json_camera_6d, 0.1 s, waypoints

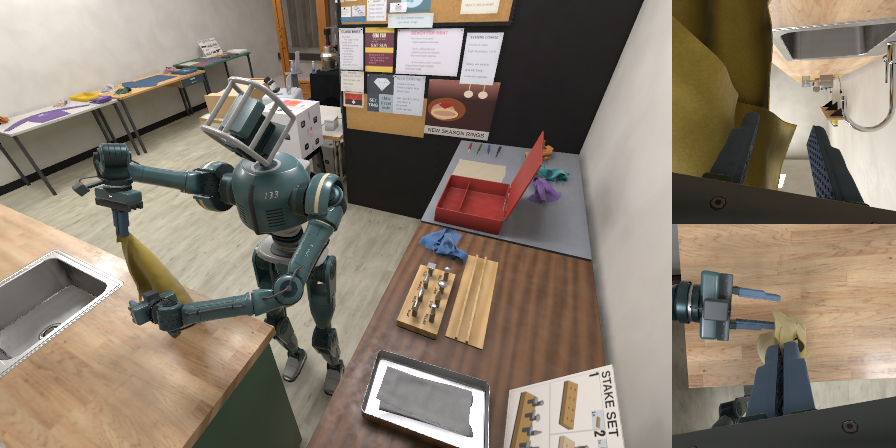R -588 22 888, -11 94 31, -95 -19 25, 2. L -578 228 964, -76 -4 65, -64 28 -72, 42. Base. Camera 1005, -7 -79 -61
{"right": {"position": [-0.588, 0.022, 0.888], "rotation": [-0.295, 0.267, -0.917, -0.949, -0.191, 0.250], "gripper": 0.002}, "left": {"position": [-0.578, 0.228, 0.964], "rotation": [0.153, 0.959, 0.240, -0.637, 0.281, -0.717], "gripper": 0.042}, "base": [0.000, 0.000, 0.000]}

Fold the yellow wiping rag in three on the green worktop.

{"right": {"position": [-0.588, 0.023, 0.888], "rotation": [-0.304, 0.265, -0.915, -0.947, -0.190, 0.260], "gripper": 0.000}, "left": {"position": [-0.578, 0.228, 0.963], "rotation": [0.153, 0.959, 0.240, -0.638, 0.281, -0.717], "gripper": 0.001}, "base": [0.000, 0.000, 0.000]}
